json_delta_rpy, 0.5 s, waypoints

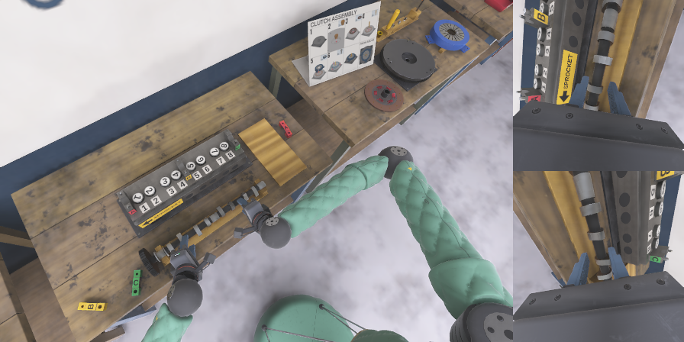R 669 -55 86, 71 1 -71, 71 0 71, 36. L 670 164 84, 67 -33 -67, -71 0 -71, 36. Base. Camera 481 118 983, 28 -30 -91, -59 -80 8

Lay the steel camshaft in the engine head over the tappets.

{"right": {"position": {"x": 28.2, "y": -0.1, "z": -27.8}, "rotation": {"roll": 0.0, "pitch": 0.0, "yaw": 0.1}}, "left": {"position": {"x": 28.0, "y": -16.2, "z": -26.6}, "rotation": {"roll": 0.0, "pitch": 0.1, "yaw": 0.0}}}
